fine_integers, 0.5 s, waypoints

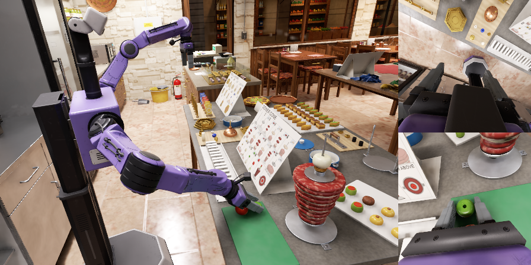R 542 -454 31, 74 -19 -64, -25 -97 0, 45. L 577 318 457, 0 0 -100, 0 -100 0, 94. Base. Camera 85 -1065 693, 33 85 -42, 92 -39 -6
54215,-45397,3091,27342,-3461,12755,4478,57694,31786,45717,-31413,-1,-2,9400,0,0,0

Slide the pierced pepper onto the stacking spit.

54248,-45471,5585,27314,-3511,12741,3710,57701,31789,45711,-31416,-8,2,9400,-6,1,-2
